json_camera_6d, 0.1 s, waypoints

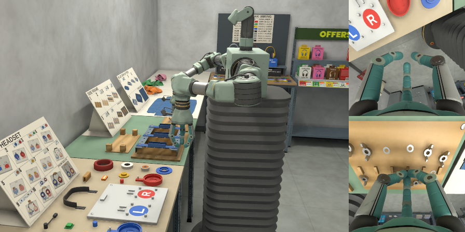R 16 4 2285, -1 96 29, 62 -22 75, 1, tips 0 -7 147, 8 5 147, -7 4 147. L 30 111 1412, -1 96 29, 6 -29 96, 21, tips 0 19 146, 16 -9 147, -16 -9 147. Base. Camera 702, 1 -96 -29
{"right": {"position": [0.016, 0.004, 2.285], "rotation": [-0.786, -0.185, 0.590, 0.619, -0.219, 0.755], "gripper": 0.001, "thumb": [0.000, -0.007, 0.147], "index": [0.008, 0.005, 0.147], "middle": [-0.007, 0.004, 0.147]}, "left": {"position": [0.030, 0.111, 1.412], "rotation": [-0.998, -0.026, 0.052, 0.057, -0.287, 0.956], "gripper": 0.021, "thumb": [0.000, 0.019, 0.146], "index": [0.016, -0.009, 0.147], "middle": [-0.016, -0.009, 0.147]}, "base": [0.000, 0.000, 0.000]}

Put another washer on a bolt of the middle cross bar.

{"right": {"position": [-0.003, -0.011, 2.197], "rotation": [-0.787, -0.182, 0.589, 0.616, -0.220, 0.756], "gripper": 0.000, "thumb": [0.000, -0.003, 0.144], "index": [0.002, 0.002, 0.143], "middle": [-0.002, 0.000, 0.144]}, "left": {"position": [0.031, 0.112, 1.411], "rotation": [-0.998, -0.028, 0.051, 0.057, -0.287, 0.956], "gripper": 0.021, "thumb": [0.000, 0.019, 0.147], "index": [0.016, -0.009, 0.147], "middle": [-0.016, -0.009, 0.147]}, "base": [0.000, 0.000, -0.001]}
